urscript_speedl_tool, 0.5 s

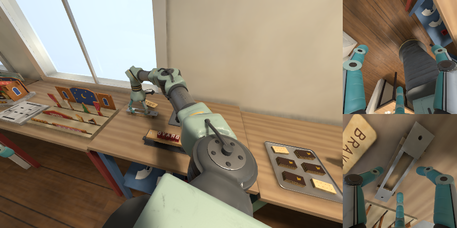R -198 510 662, 0 100 0, -24 0 -97, 82, tips 0 -49 147, 42 25 147, -42 25 147. L -391 236 84, 0 100 0, 46 0 89, 142, tips 0 82 147, 71 -41 147, -71 -41 147. Base. Head -62 39. Camera 554, 0 64 77, 100 0 0

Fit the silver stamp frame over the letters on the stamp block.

speedl(in_tool([-0.001, 0.000, 0.018, 0.00, 0.00, 0.00]), a=5) # right
rq_move(108) # right
set_thumb([0.000, 0.000, 0.000]) # right
set_index([0.000, 0.000, 0.000]) # right
set_middle([0.000, 0.000, 0.000]) # right
speedl(in_tool([0.000, 0.000, 0.000, 0.00, 0.00, 0.00]), a=5) # left
rq_move(0) # left
set_thumb([0.000, 0.000, 0.000]) # left
set_index([0.000, 0.000, 0.000]) # left
set_middle([0.000, 0.000, 0.000]) # left
set_base([0.000, 0.000, 0.000])
set_head([0.00, 0.00])
